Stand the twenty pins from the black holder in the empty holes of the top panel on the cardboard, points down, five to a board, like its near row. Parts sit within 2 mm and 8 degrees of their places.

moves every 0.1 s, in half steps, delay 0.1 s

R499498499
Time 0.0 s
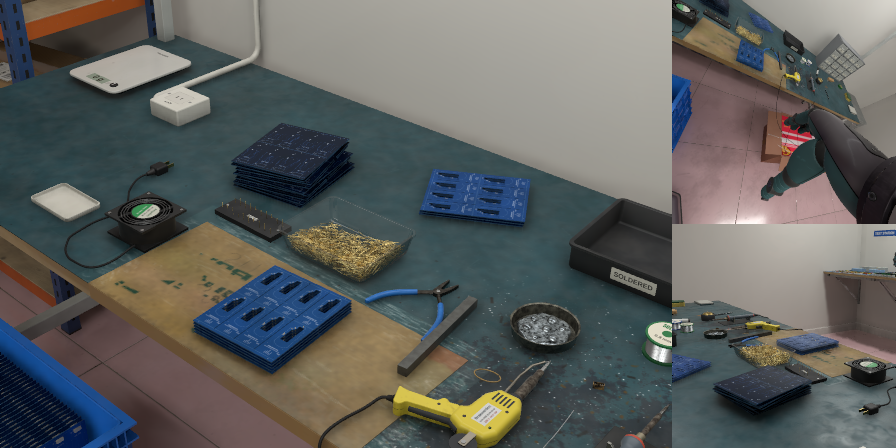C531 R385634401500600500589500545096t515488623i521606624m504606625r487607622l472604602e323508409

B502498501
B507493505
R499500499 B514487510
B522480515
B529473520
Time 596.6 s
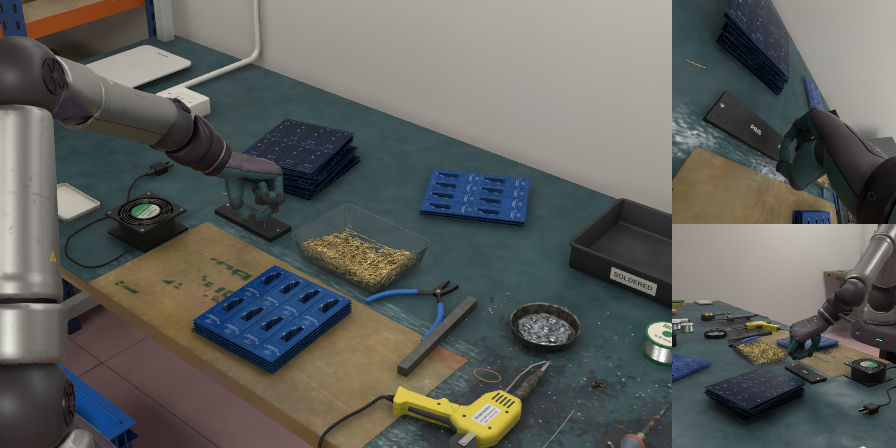C531 R467695573528594478576493565000t517540606i519550608m507545563r490542556l478541551e408601492

R503458480499500503500
R505448462499498503500
R508448431
R512456403498496501500
R513478384
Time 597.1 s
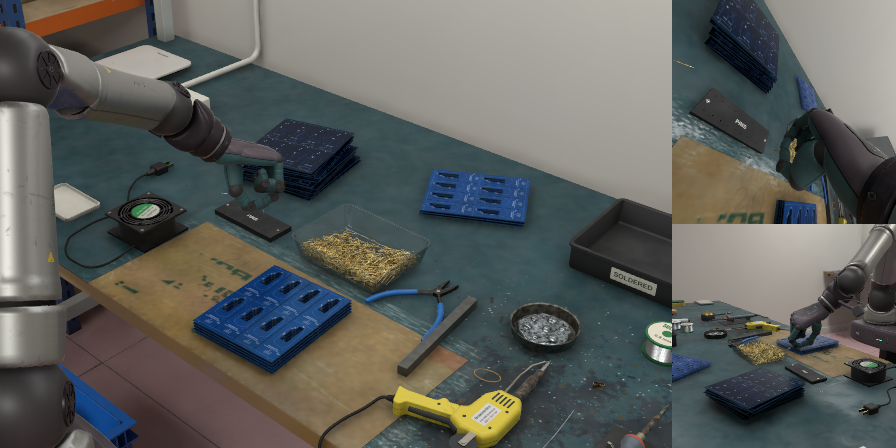C531 R468686565527594478575494566000t517540606i519550608m507545563r490542556l478541551e409593481

R514500381497496503500
R511524395
R510534419
R506538448498498501500
R504532471
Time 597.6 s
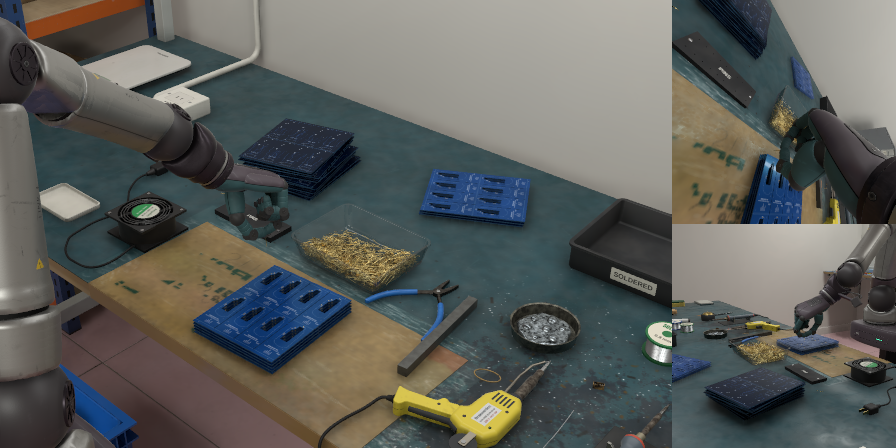C531 R470688543526594478574496567000t517540606i519550608m507545563r490542556l478541551e409587469

R501520487
hold
R501500497
hold
hold
hold
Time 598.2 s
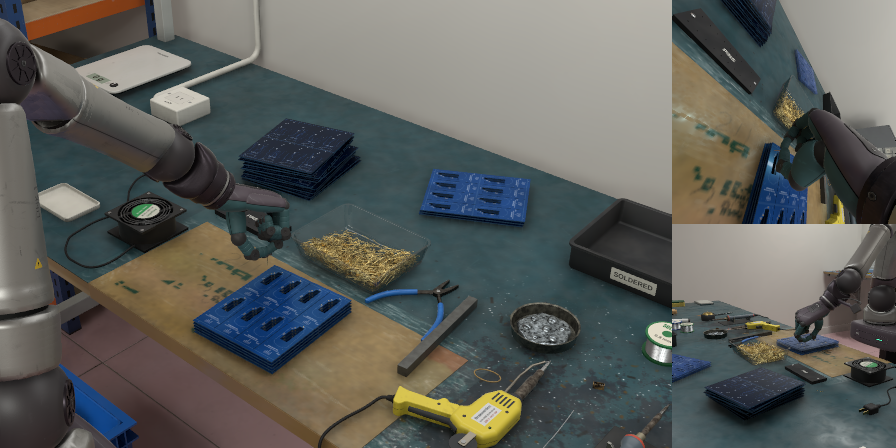C531 R471692541526594477573496568000t517540606i519550608m507545563r490542556l478541551e409587470

hold
R497500486497500493500
R493500477494500485500
R490502469493500481500
R491504471494500483500
R495504481
R498504488
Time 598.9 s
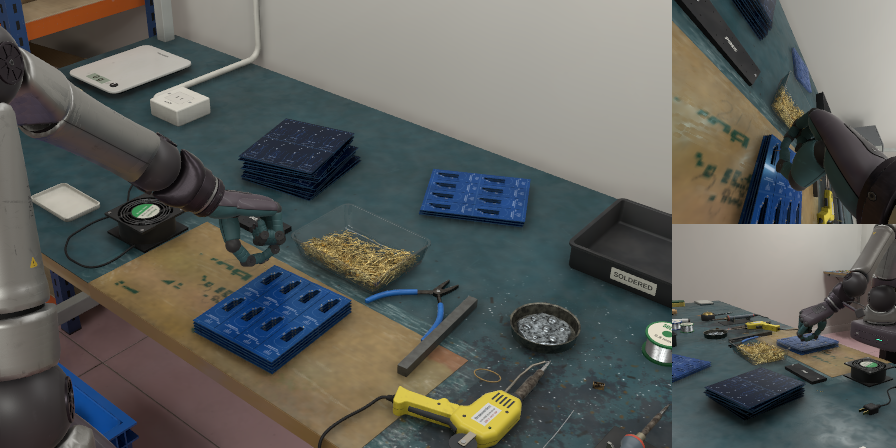C531 R470692536535590473573492568000t517540606i519550608m507545563r490542556l478541551e405588469

R500502494
R500502496
R501504497
R499504498
hold
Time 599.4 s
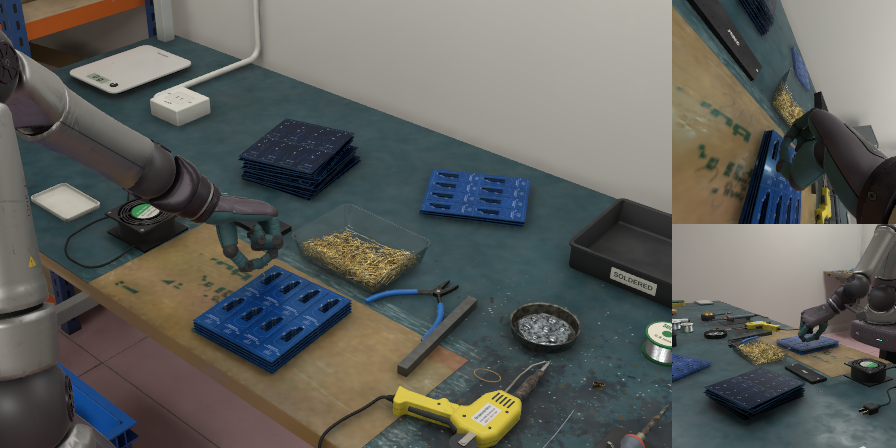C531 R469693535536589473573491568000t517540606i519550608m507545563r490542556l478541551e405588470

hold
hold
hold
R501500497t504515491i503486489r499501500l500501500
hold
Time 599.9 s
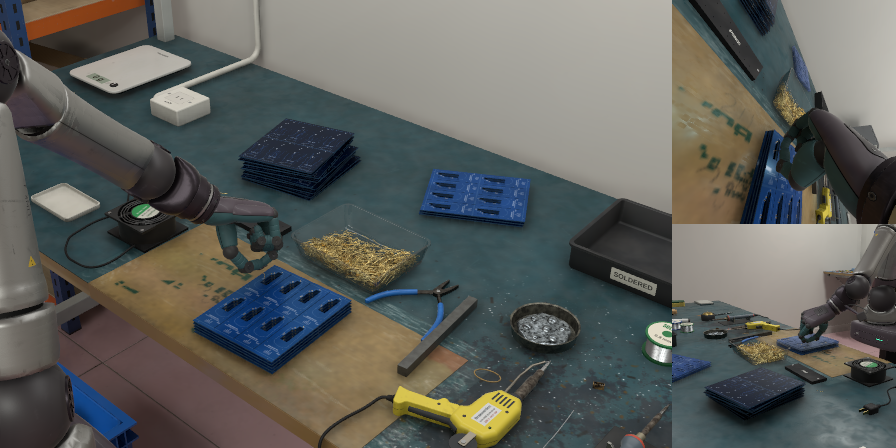C531 R469693535536589473573491568000t517540606i519551608m507545563r490542556l478541551e405588470

hold
R501498497
R501496497
hold
hold
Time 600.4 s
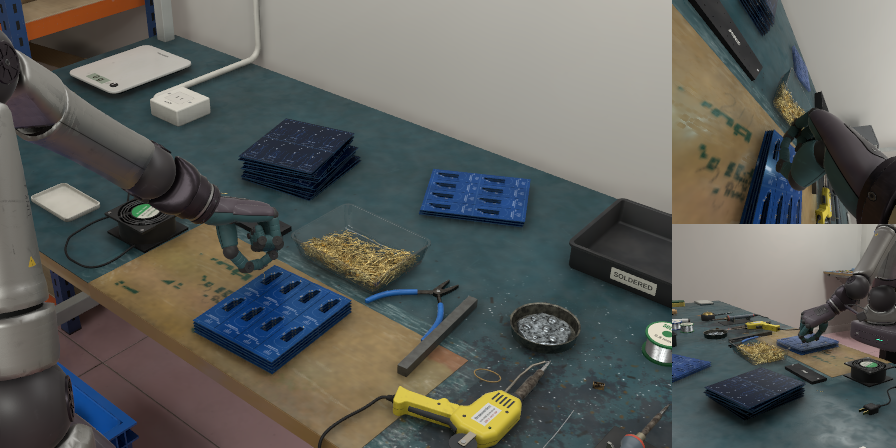C531 R469693535536589473573491568000t517540606i520551608m507545563r490543556l478542551e405588470

R501500497
R501502497
hold
hold
hold
hold
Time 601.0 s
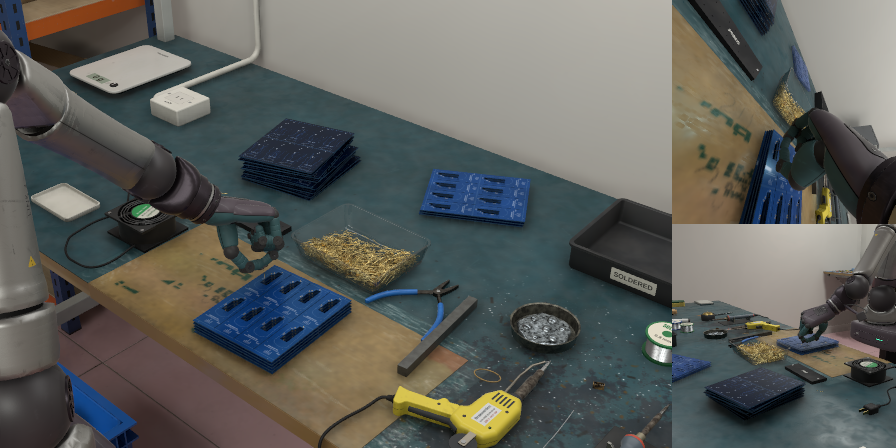C531 R470693535536589473573491568000t517540606i520551608m507545563r490543556l478542551e405588470

hold
R499498498
R499496498
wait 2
R499500498
R499502498
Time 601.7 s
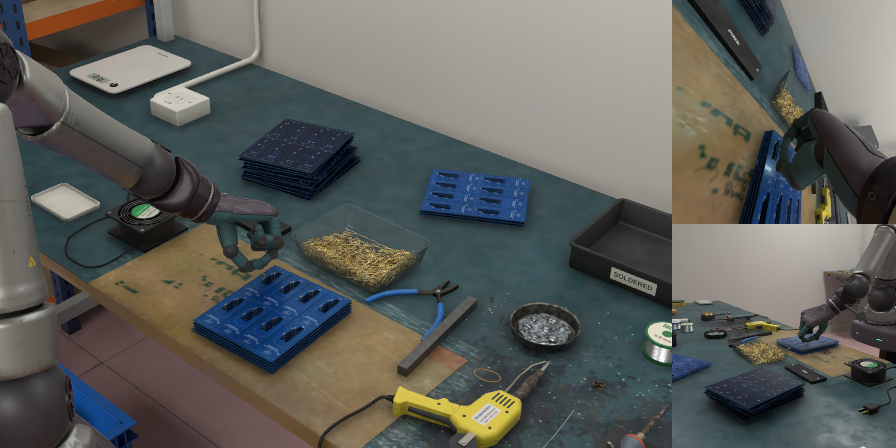C531 R469693535536589473573491568000t517540606i520551608m507545563r490543556l478542551e405588470

hold
hold
R500500496
hold
hold
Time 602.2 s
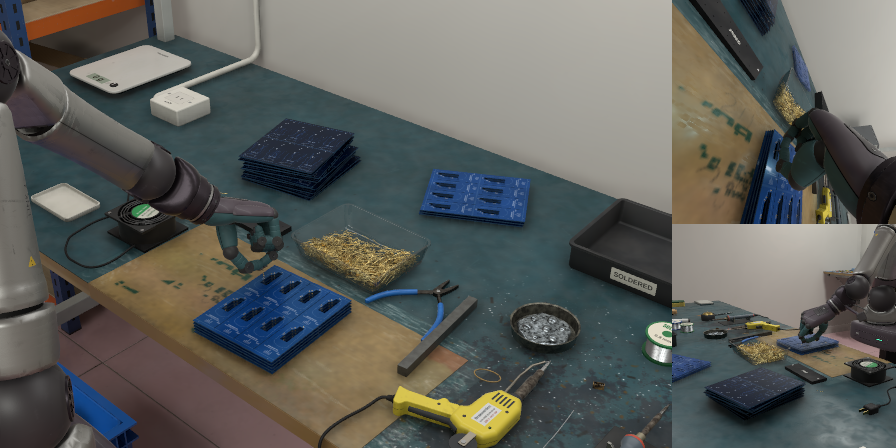C531 R469694535536589473573491568000t517540606i520551608m507545563r490543556l478542551e405588470

hold
R501500497
R501502497
R501506497
R501506497
hold
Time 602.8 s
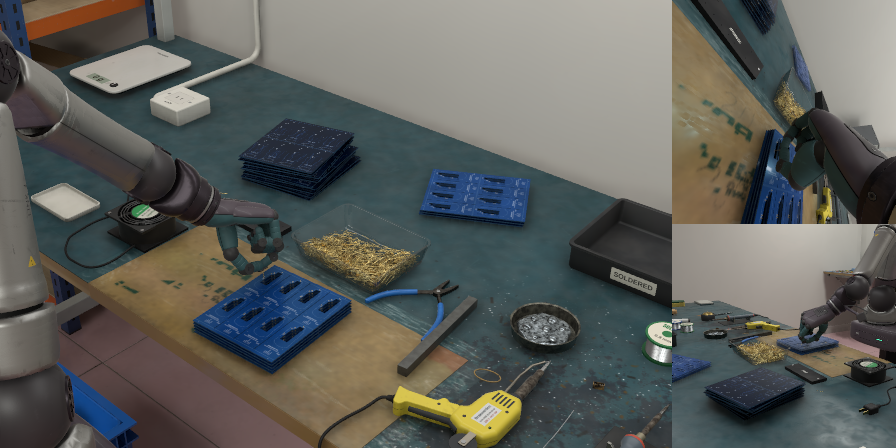C531 R470694535536589473573491568000t517540606i520551608m507545563r490543556l478542551e405588471

hold
hold
hold
hold
Rt502508496i501492495
R499500498t499500500i500499500
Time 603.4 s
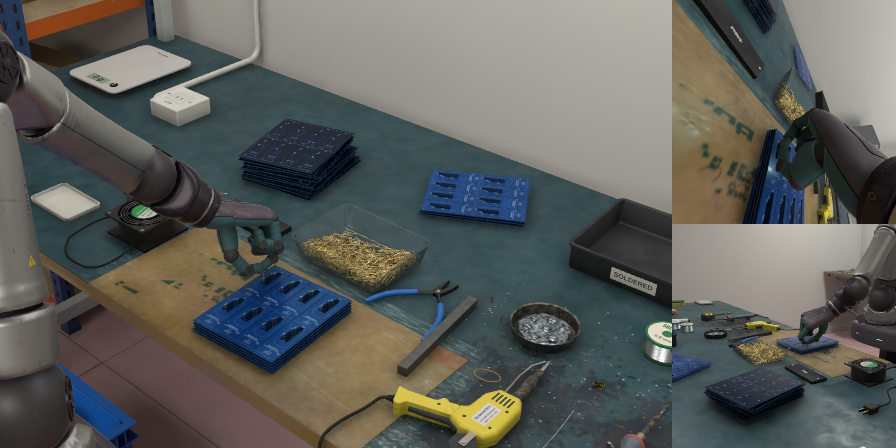C531 R470695535536589473573491568000t517540606i520551608m507545563r490543556l478542551e405588471

Rt500498500i500502500
Rt500495500i499505500
Rt500491501i498511500m500499503r500499502l500499501
Rt500495500m500499506r500498504l500500503
Ri499505500m500500507r500499503l500499504
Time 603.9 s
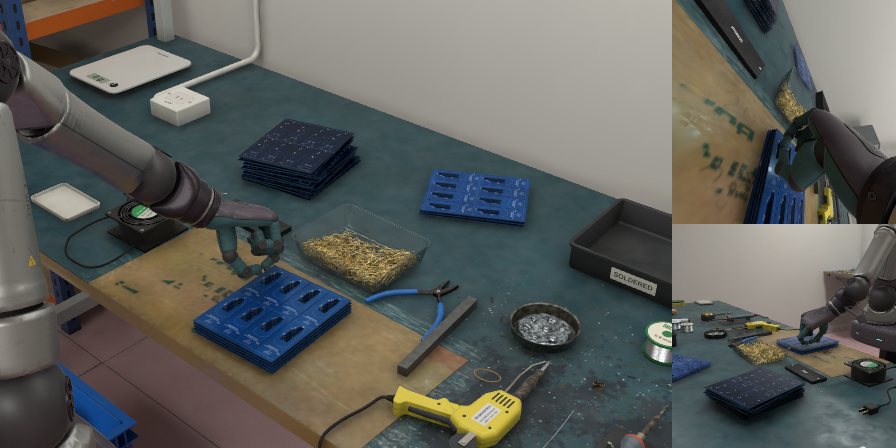C531 R469695535536589473573491568003t517533607i519558608m507544564r490542557l478541552e405588471

Rm500500506r500499506
Rm500500505l501498505
R501500497m500500504r500499505l501498503
R501496497r500500502l501499503
R501490497r500500502
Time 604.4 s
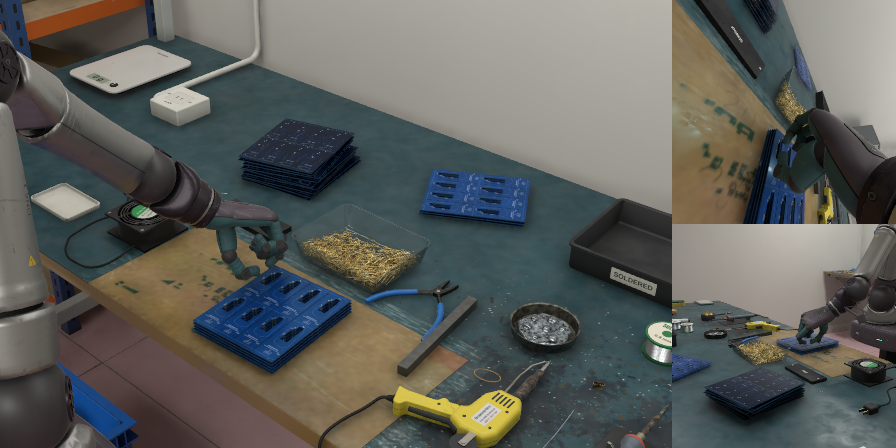C531 R469695535536589473573491568004t517533606i518561608m507544573r490540565l478539558e405588471

R500480500500498500500
R499470503501496504500
R495460515503492507500
R490450534507486512500
R481448561508482516500
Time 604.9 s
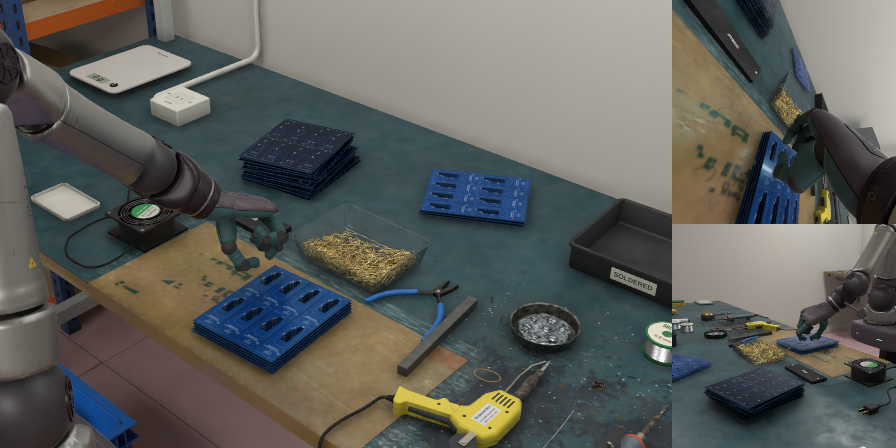C531 R469690537535590475571493570004t517533606i518561608m507544574r490540566l479539559e407586466

R472450588510478520500
R466460607509476522500
R463472615509474524500
R464484617511472524500
R464494619511472524500
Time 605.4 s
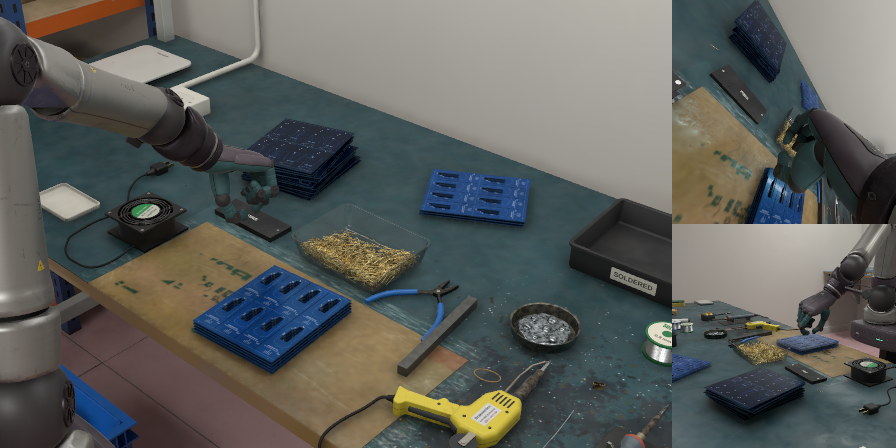C531 R461681561522597487557498582004t517533606i518561608m507544574r490540566l479539559e413587469

R464502619511472524500
R464510619511474524500
R464520617512474525500
R465530614512474525500
R468542611512474525500
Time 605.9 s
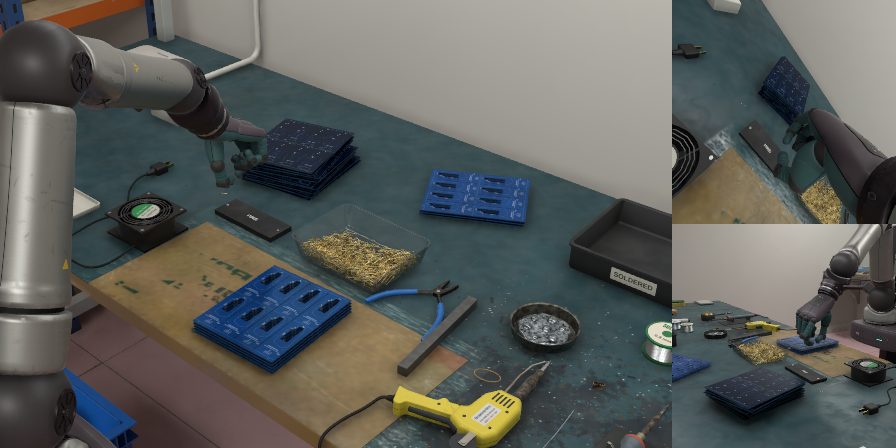C531 R453683585508600496541500591004t517533606i518561608m507544574r490540566l479539559e424595483

R469556604511474524500
R474566587510476522500
R479570564510480520500
R489562538508484516500
R496550517506488510500
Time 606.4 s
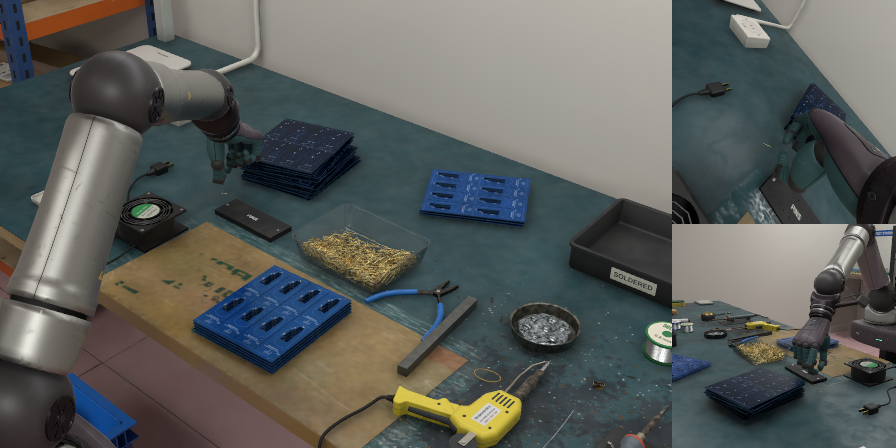C531 R447697606490599503523499597004t517533606i518561608m507544574r490540566l479539559e439610496

R498532505505492507500
R497518499
hold
hold
hold
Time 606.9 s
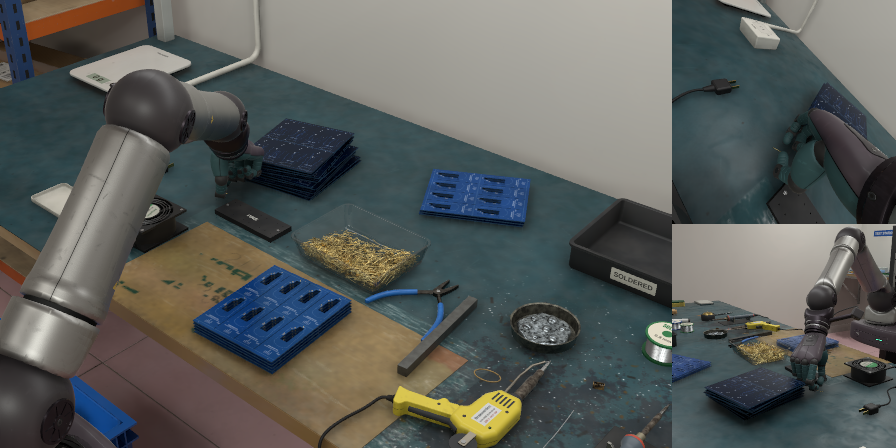C531 R446702607487599505520498598004t517533606i518561608m507544574r490540566l479539559e442613497

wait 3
R501502497t501502500i500498499
R501506497t501506498i501493497m500500498r500500498l500500499
Rt500502499i500497499m499500500r500500499l501500500
Rt501507497i501494497m500500498r500500498l501500499
Rt500499500i500500501m500500501r500500501l500500501
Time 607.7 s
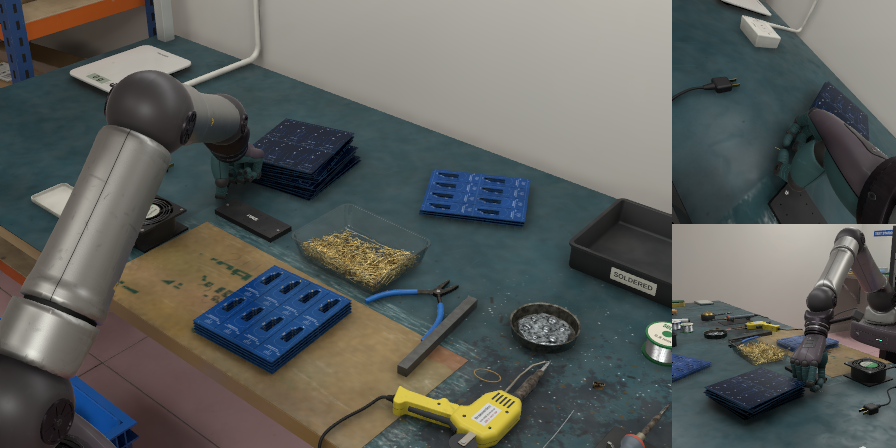C531 R446703607487599505520498598000t518537605i519556606m506544573r490540565l479539559e443614497

R499498498t501503499i501496499m500500499r500500499l500500499
Rt499497502i499503502m500500502r500500501l500500501
hold
Ri499504502
hold
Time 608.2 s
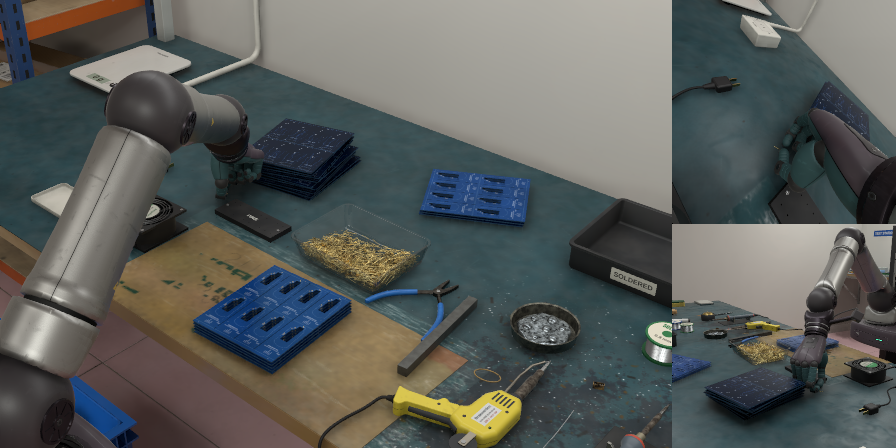C531 R446703607487599505520498598000t517536606i518558608m507544574r490540566l478539559e443614497

hold
R499502498
R499504498
hold
hold
hold
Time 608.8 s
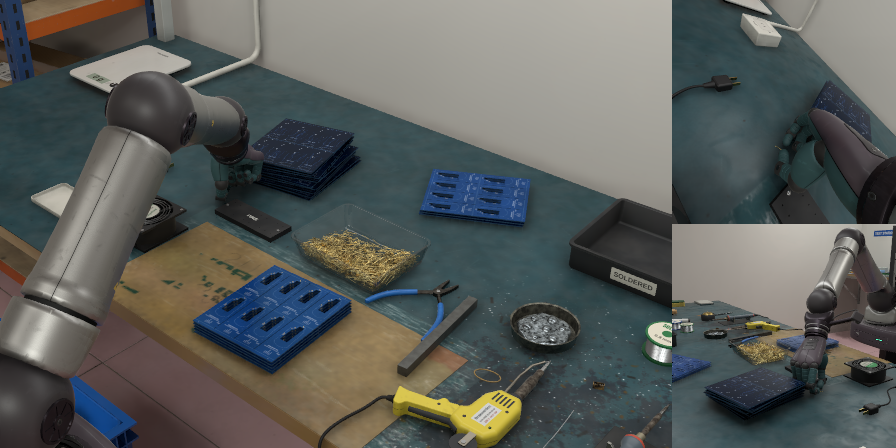C531 R446704607487599505520498598000t518536606i518558608m507544574r490540566l478539559e443614498

hold
hold
R501500497
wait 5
Rt501499501
hold
hold
Rt500499501
R499500496
hold
hold
Ri499501500
hold
hold
Rt499498502
R499502498
hold
Ri500499500
hold
Rt499497502
hold
hold
Rt500503501i501495500
Rt500503500
Rt500503500i500495500
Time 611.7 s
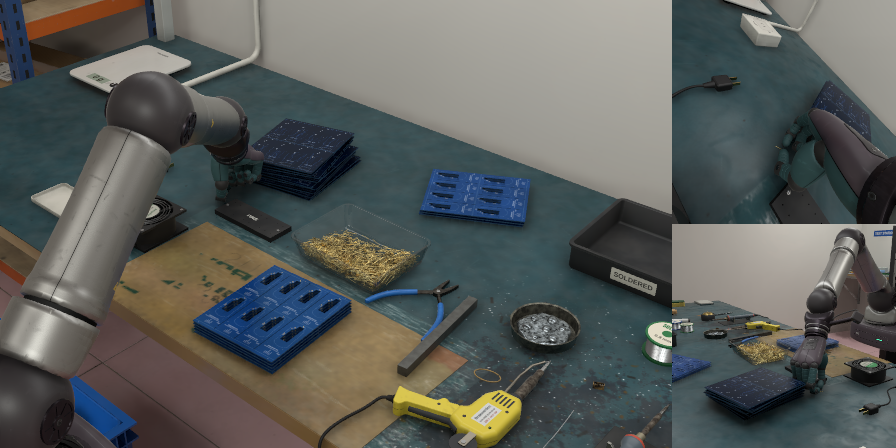C531 R446704607487599505520498598000t517537606i519555608m507544574r490540566l478539559e443614498

Ri500496500
Rt500503500
Rt500503500
Rt500504500
Rt500501499i500497498
Rt501507496i502492495m500500498r500500498l500500498
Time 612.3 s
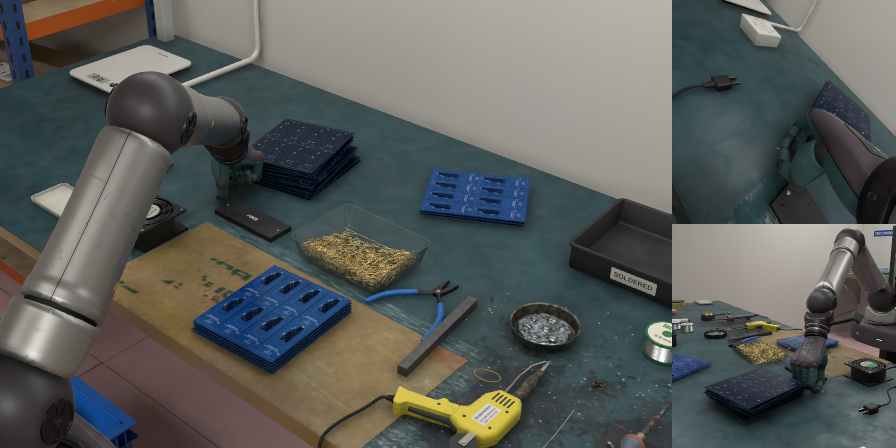C531 R446704607487599505520498598000t517540606i519552608m507544574r490540566l478539559e443614498

Rt502512492i503487491m500500497r500500497l501500497
Rt502515491i503485490m500500497
Rt502514491i503487491m500500497r500500497l501501497
Rt501511493i502489493m500500497r500500497
Rt501508495i501492495m500500497l500500498
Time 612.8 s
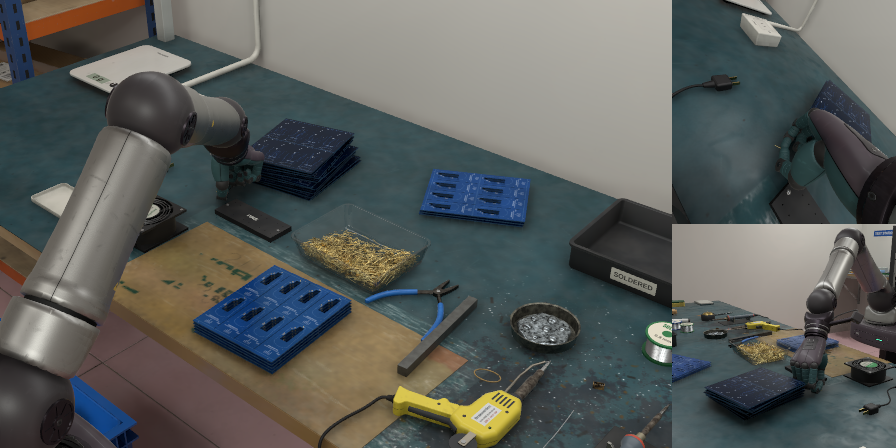C531 R446704607487599505520498598000t518540606i519550607m507544570r490540562l479540556e443614498

Rt501505497i501495497m500500497r500501498l500501498
Rt500503499i500497499m500500499l500501500
Rm500500501r500501500l500500501
Rr500500502
Rm500500502l501499502
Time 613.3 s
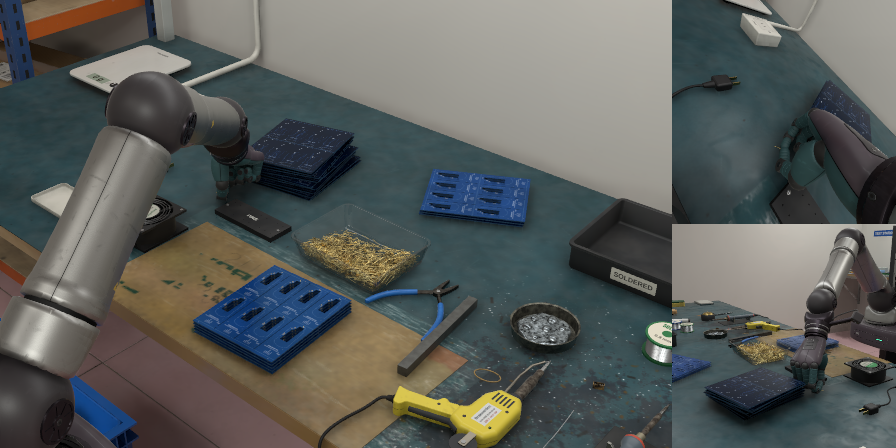C531 R446704607487599505520498598000t517540606i520550607m507544568r490541560l478540555e443614498

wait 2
R499498496
R499494496
R499486498
R499480498t501503498
hold
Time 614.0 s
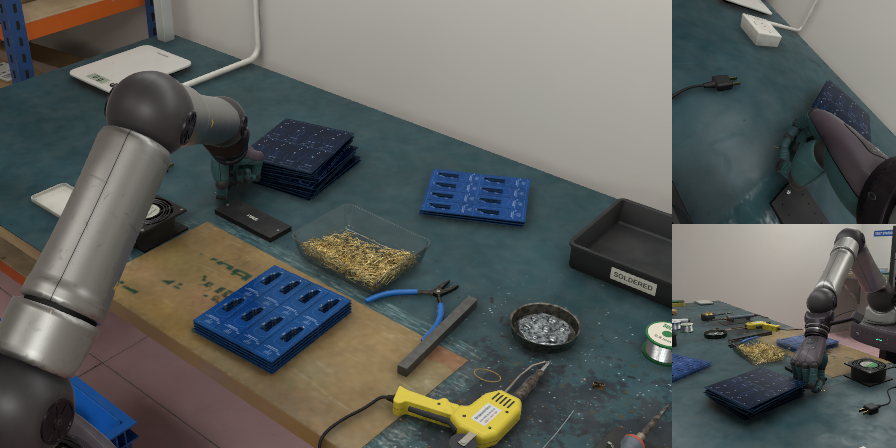C531 R446703607487599505520498598000t517540606i520550607m507544569r490541562l479539556e442613497

R501490497m500500499r500500499l500501499
R501496497
hold
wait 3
R503486492497496486500
R509476484494492474500
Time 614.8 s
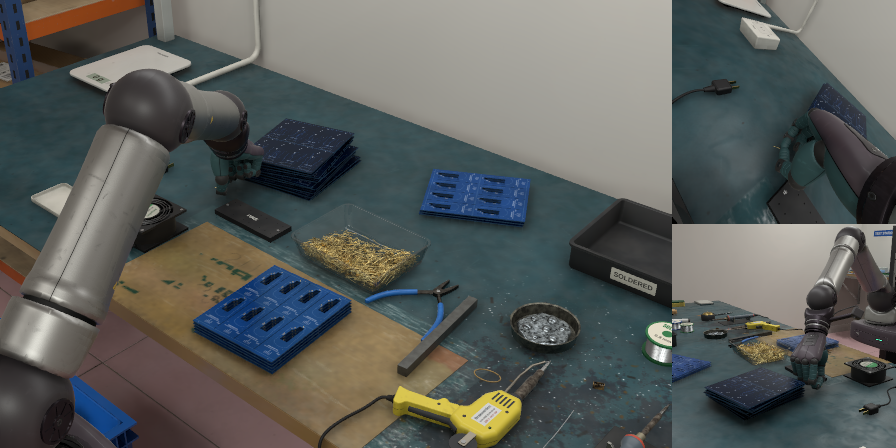C531 R446701607487599505520498598000t517540606i520550607m507544568r490541561l479540555e442613497

R516468470493490464500
R528472457494490462500
R538478443494490462500
R543482434494488462500
R549486426496488461500
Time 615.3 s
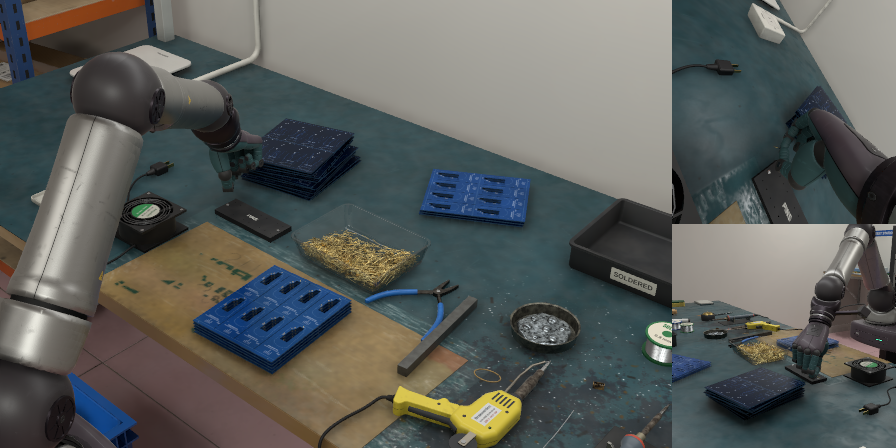C531 R453696599513599500512498599000t517540606i520550607m507544568r490541561l479540555e433604492

R552490422496488461500m500500499r500500499
R550496423498488460500
R547500426498488460500
R541506433498488460500
R535510440498490460500
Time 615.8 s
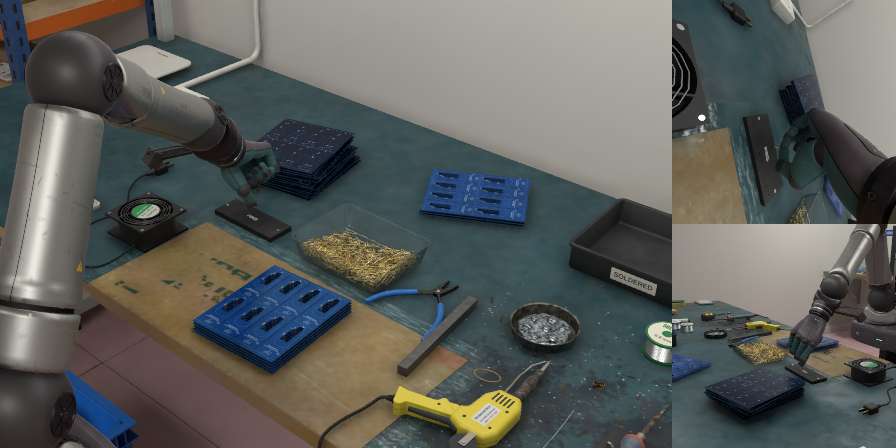C531 R464695583542591500502499600000t517540606i520550607m507544568r490541560l479540555e421596485

R525516454498490460500
R515514466498490462500
R508506482500492472500
hold
hold
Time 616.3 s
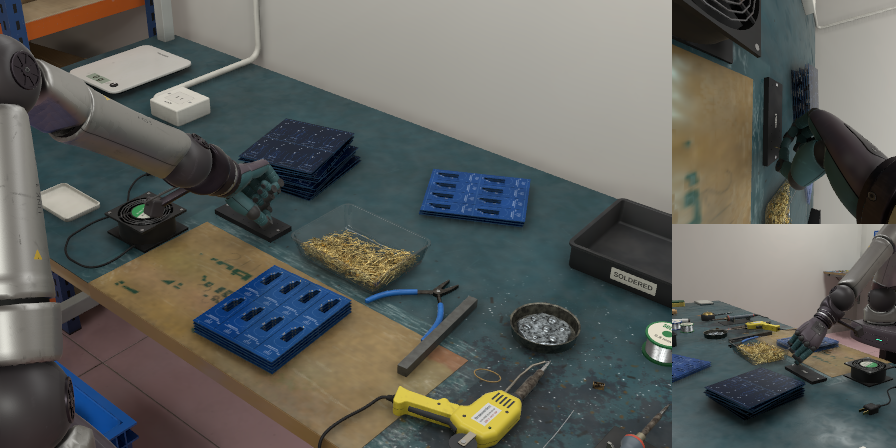C531 R469697575564577503494500600000t517540606i520550607m507544568r490541560l479540555e399601490

hold
hold
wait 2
R499500498
R499502498
hold
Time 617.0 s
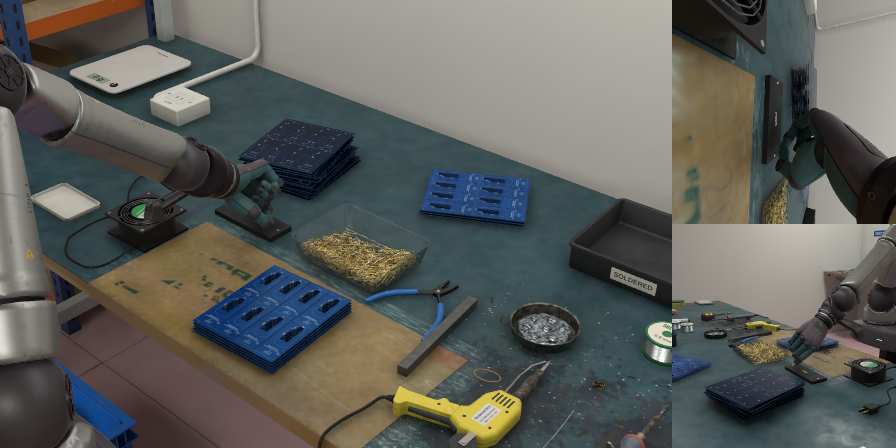C531 R469697575564577503494500600000t517540606i520550607m507544568r490541560l479540555e398601490

hold
hold
hold
hold
hold
R501500497
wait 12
R499500498
hold
hold
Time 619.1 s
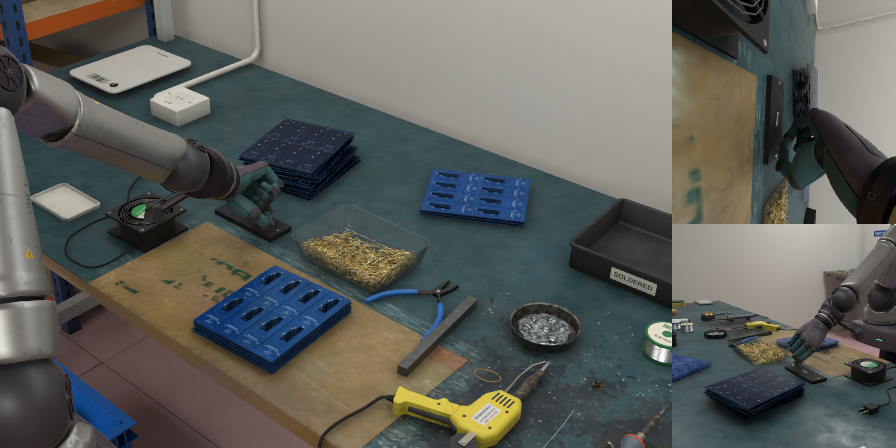C531 R470698575564577503495500600000t517540606i520550607m507544568r490541560l479540555e398602491

hold
hold
hold
hold
R501500497
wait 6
R499496498
R499494498499500498500
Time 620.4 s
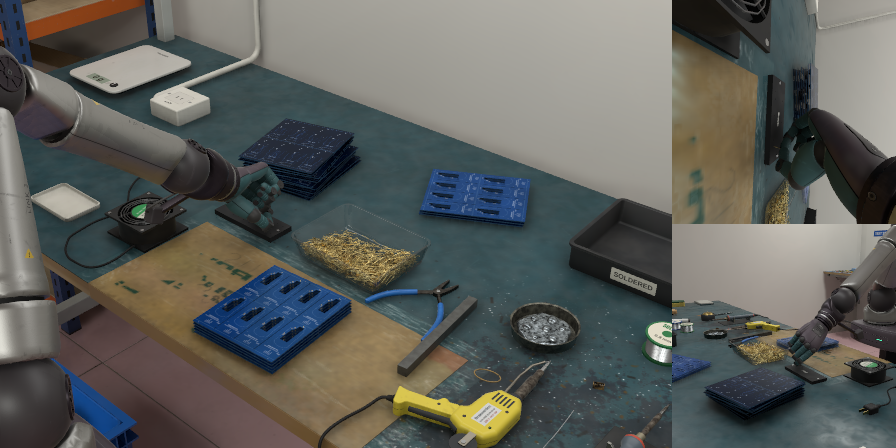C531 R470698575564577503495500600000t517540606i520550607m507544568r490541560l479540555e398602491

R499494496500498489500
R499496496498498479500
R494498496500498472500
R495498498499498468500
R495496498500498468500
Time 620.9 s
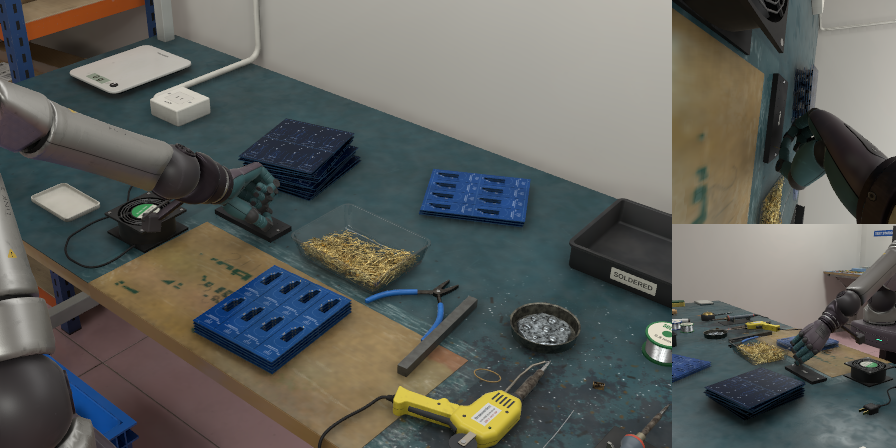C531 R469697575576565504493502600000t517540606i520550607m507544568r490541560l479540555e382611495

R494496496499498468500t502504498
R494498496499498468500
R494498496499498470500
R497498497500498478500
hold
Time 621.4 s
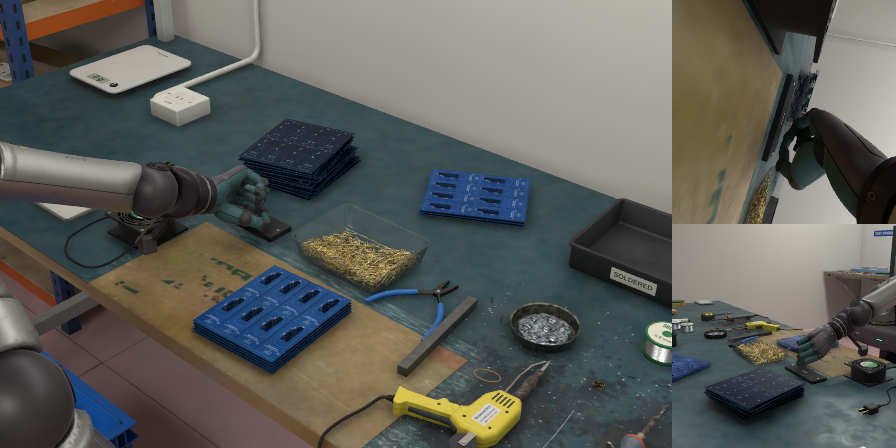C531 R469696575587549505492504600000t517540606i520550607m507544568r490541560l479540555e363631497

R501498497500500496500
hold
hold
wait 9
R502498499
R502500499
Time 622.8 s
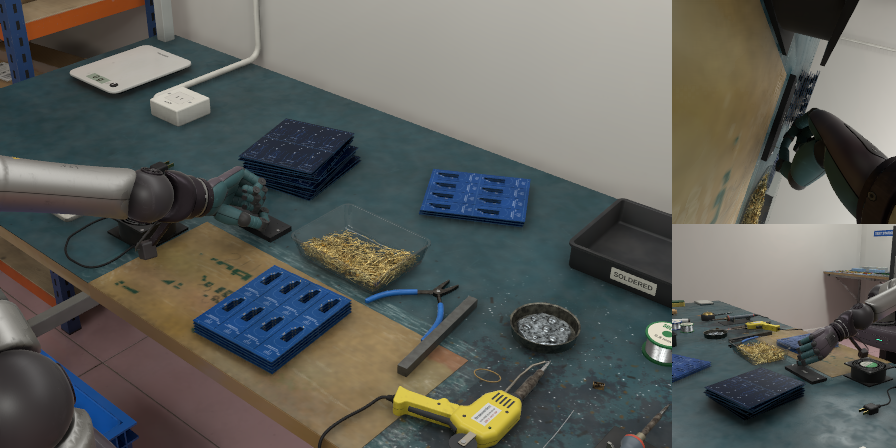C531 R469696575588547505492504600000t517540606i520550607m507544568r490541560l479540555e362633497

hold
hold
R499498498
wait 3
R499496498
hold
hold
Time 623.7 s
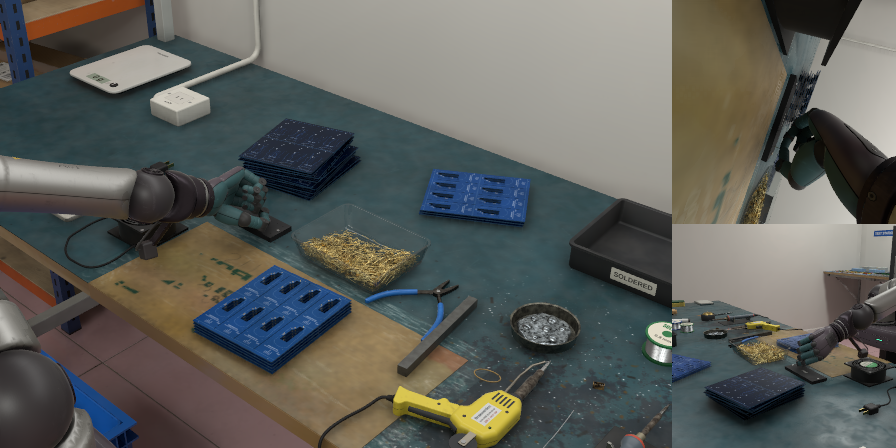C531 R469696575588547505492504600000t517540606i520550607m507544568r490541560l479540555e362633497

hold
hold
hold
R499500498
R499502498
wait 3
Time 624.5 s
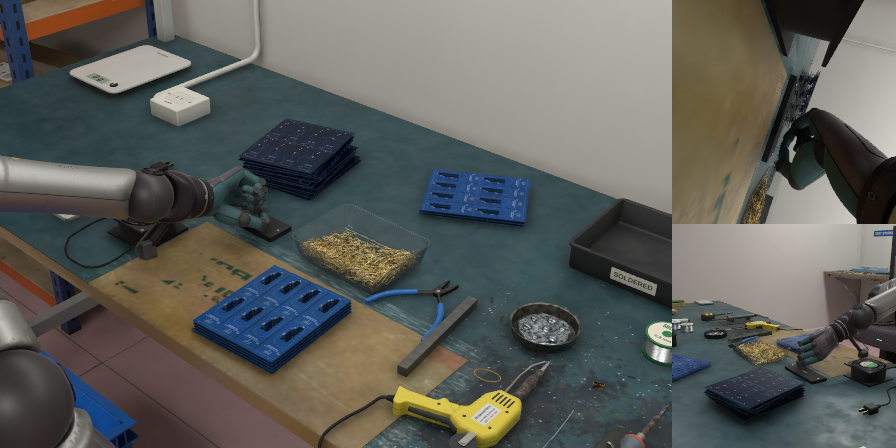C531 R469697575588547505492504600000t517540606i520550607m507544568r490541560l479540555e362633498

R501500497
hold
hold
hold
R500498496m500500501
Rr500500501
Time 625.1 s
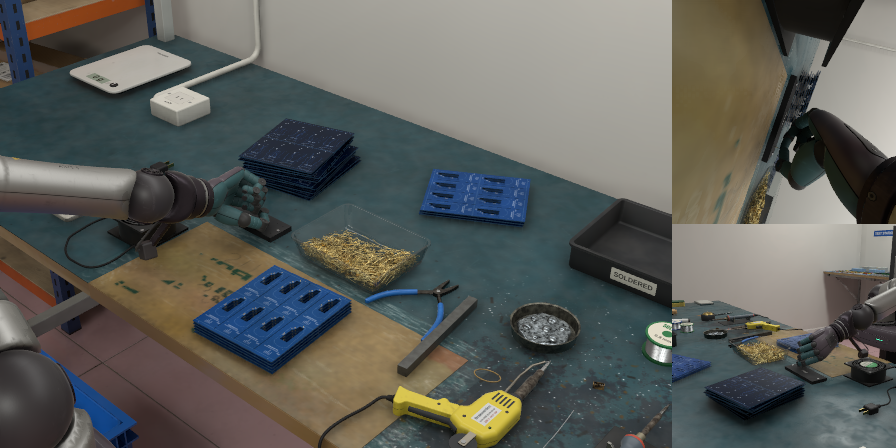C531 R469697575588547505492504600000t517540606i520550607m507544568r490541560l479540555e362633498

hold
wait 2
R501496497
Rr500500499
Rm500500499
hold
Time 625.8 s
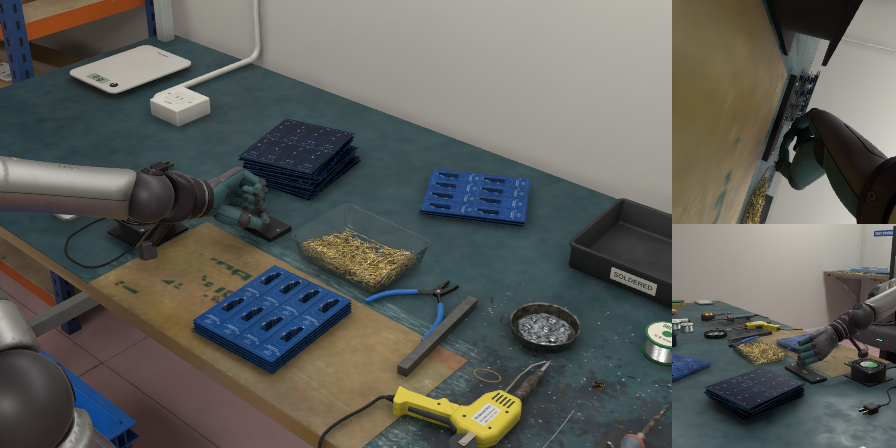C531 R469697575588547505492504600000t518540606i520550607m507544568r490541560l479540555e362633497

hold
hold
R499498498
hold
hold
hold
hold
hold
R499500498
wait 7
